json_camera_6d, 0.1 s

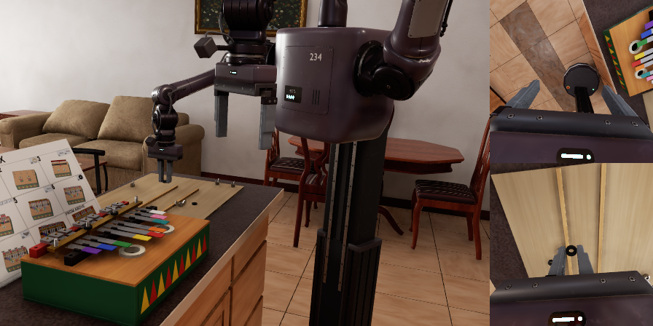R -273 54 1539, -5 97 24, -95 -12 30, 19. L -5 -47 770, -5 97 24, -63 -21 75, 110. Base. Camera 548, 5 -97 -24
{"right": {"position": [-0.273, 0.054, 1.539], "rotation": [-0.317, 0.211, -0.925, -0.947, -0.122, 0.297], "gripper": 0.019}, "left": {"position": [-0.005, -0.047, 0.770], "rotation": [-0.777, 0.113, -0.620, -0.628, -0.213, 0.748], "gripper": 0.110}, "base": [0.000, 0.000, 0.000]}

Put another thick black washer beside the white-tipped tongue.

{"right": {"position": [-0.278, 0.054, 1.486], "rotation": [-0.318, 0.208, -0.925, -0.947, -0.120, 0.298], "gripper": 0.000}, "left": {"position": [-0.005, -0.047, 0.770], "rotation": [-0.777, 0.114, -0.620, -0.628, -0.214, 0.748], "gripper": 0.110}, "base": [0.000, 0.000, 0.000]}
